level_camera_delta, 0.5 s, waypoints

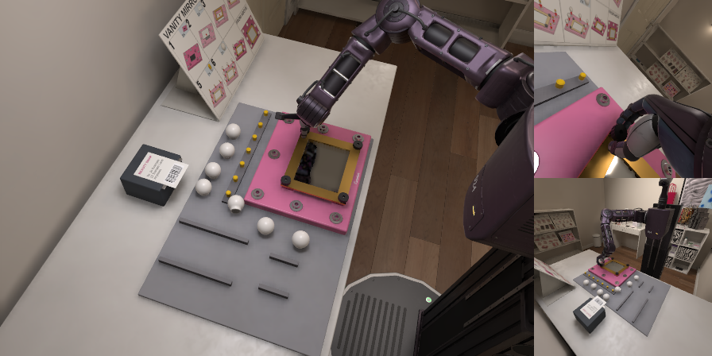R 142 878 783, 0 100 0, 18 0 98, 26, tips 13 19 104, 19 58 105, 5 58 105, -8 36 47, -18 35 43. Base. Camera 943, 3 82 57, 100 -4 0

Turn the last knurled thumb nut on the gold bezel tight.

R499499499496407499501t500500500i501501500m500501500r500499503l500498504 B500500500
